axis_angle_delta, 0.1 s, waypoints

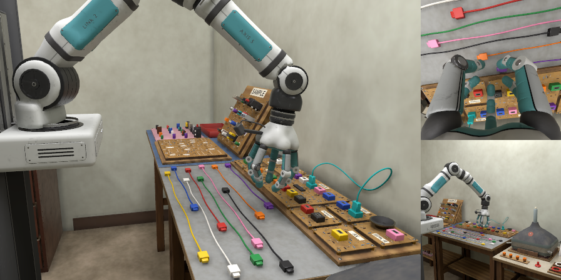R 576 -142 88, -17 2 -99, 88 44 -14, 48, tips 0 -32 147, 30 -10 147, 19 26 147, -19 26 147, -30 -10 147. Base. Camera 237 -888 373, 24 95 -22, 97 -24 0

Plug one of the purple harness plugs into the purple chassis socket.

position: -4.1 4.1 -1.0; rotation: 0.04 0.40 0.92 8.9; gripper: 4.8; thumb: 0.0 0.0 0.0; index: 0.0 0.0 0.0; middle: 0.0 0.0 0.0; ring: 0.0 0.0 0.0; little: -0.1 -0.1 0.0
base: 0.0 0.0 0.0
